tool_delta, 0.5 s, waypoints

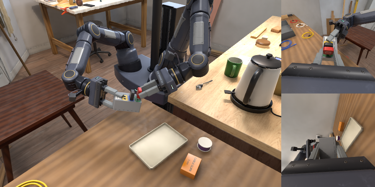R -79 476 589, 88 12 -46, -20 97 -12, 45. L 7 440 599, -89 43 -15, -12 10 99, 31. Camera 641, 0 60 80, 100 0 0

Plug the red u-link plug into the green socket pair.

R501497499502500500490 L495500504500500500469
